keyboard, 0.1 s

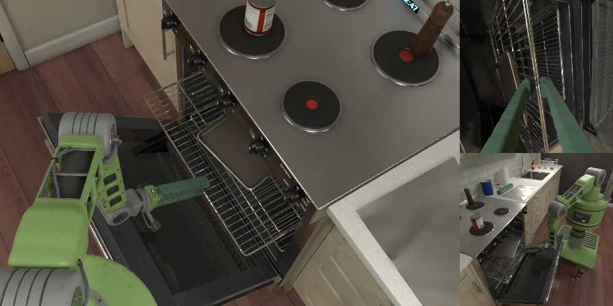R 0 1498 669, 73 51 45, -44 86 -27, 17. Camera 1498, 6 88 47, 100 -6 0

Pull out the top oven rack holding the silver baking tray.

> a16 s10 x17
